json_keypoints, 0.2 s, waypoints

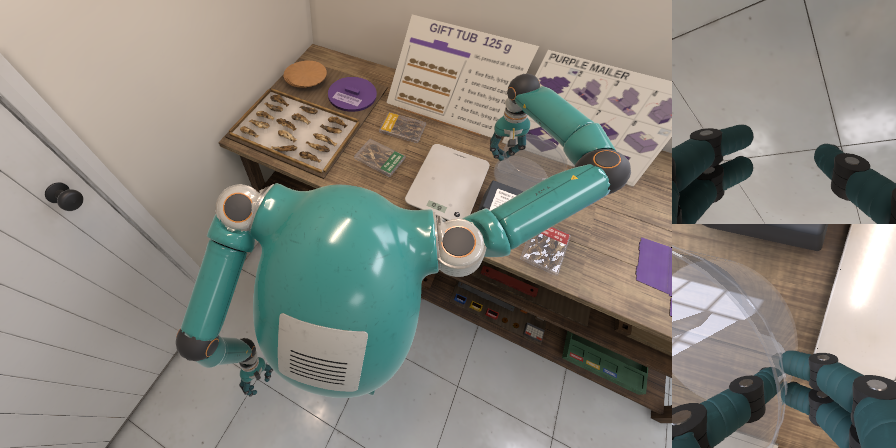R 509 -404 861, -1 -17 -99, 0 99 -17, 0, tips 0 -9 145, 12 6 146, -12 5 146. L -250 251 341, -30 -11 -95, 77 -61 -17, 39, tips 0 29 146, 12 -28 146, -12 -28 146. Base. Camera -307 -80 1678, 49 14 -86, 22 -97 -3
{"right": {"points": [509.9, -384.0, 978.8, 509.2, -414.1, 862.3, 509.3, -394.4, 858.9], "thumb": [0.0, -9.1, 144.7], "index": [11.5, 5.5, 146.1], "middle": [-11.5, 5.0, 146.0]}, "left": {"points": [-214.0, 264.7, 454.2, -227.3, 233.0, 335.5, -273.3, 269.1, 345.9], "thumb": [0.0, 28.7, 145.8], "index": [11.5, -27.8, 146.3], "middle": [-11.5, -27.8, 146.3]}, "base": [0.0, 0.0, 0.000]}

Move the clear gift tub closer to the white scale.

{"right": {"points": [509.9, -383.9, 964.8, 509.2, -414.1, 848.3, 509.3, -394.4, 844.9], "thumb": [0.0, 4.7, 137.3], "index": [11.5, -5.7, 140.7], "middle": [-11.5, -5.5, 141.3]}, "left": {"points": [-215.1, 264.9, 454.8, -228.0, 233.1, 336.1, -273.9, 268.9, 346.2], "thumb": [0.0, 28.4, 145.4], "index": [11.5, -28.1, 146.4], "middle": [-11.5, -28.1, 146.4]}}
